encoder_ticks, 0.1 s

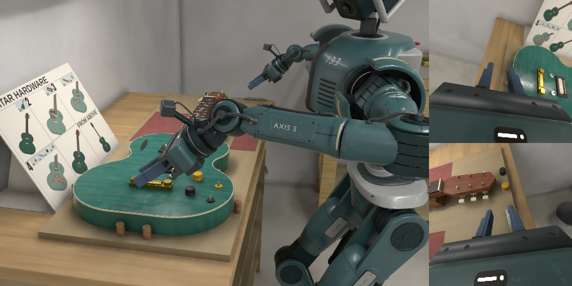R joints 93 137 -106 112 -78 30 -25, 256 -624 86, 76 -15 -63, -20 -98 0, 33. L joints 126 81 -124 113 70 -41 -147, 541 377 198, 79 -12 -61, -15 -99 0, 31. Torso joints 383. Base. Camera 410 1197 616, 0 -92 -39, -100 0 1
3111,3604,844,3320,1161,2388,1766,33,3480,2974,634,3330,2839,1577,376,31,383,0,0,2048

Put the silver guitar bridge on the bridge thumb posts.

3149,3624,803,3293,1181,2397,1696,33,3482,2974,636,3330,2842,1574,375,31,382,0,0,2048
